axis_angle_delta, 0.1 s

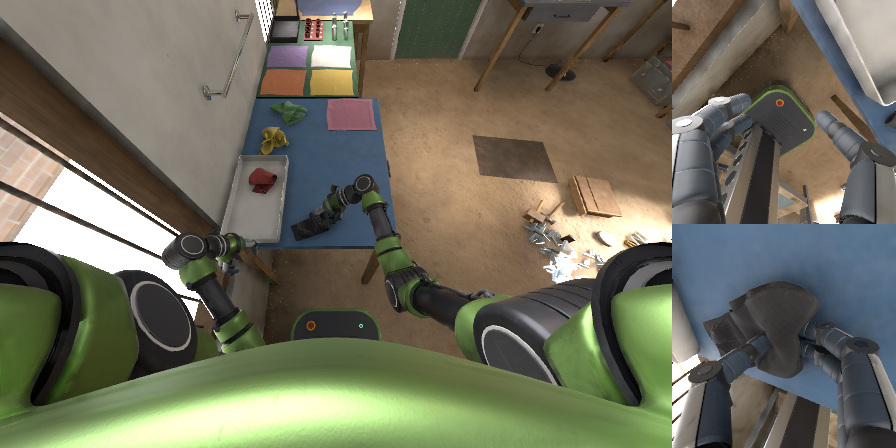R 517 47 782, -6 38 -92, 15 -91 -38, 24, tips 0 -22 145, 12 19 146, -12 19 146. L 329 312 842, 0 0 -100, 71 -71 0, 65, tips 0 42 146, 12 -41 147, -12 -41 147. Base. Head 0 63. Camera 95 1 1575, 45 0 -89, 0 -100 0

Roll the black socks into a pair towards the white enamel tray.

right position: 0.4 -0.7 0.5; rotation: -0.95 -0.21 0.23 3.2; gripper: 1.8; thumb: 0.0 0.4 -0.1; index: 0.0 -0.2 0.0; middle: 0.0 -0.2 0.0
left position: 0.0 0.0 0.0; gripper: 6.6; thumb: 0.0 0.0 0.0; index: 0.0 0.0 0.0; middle: 0.0 0.0 0.0
base: 0.0 0.0 0.0
head: 0.1 0.0
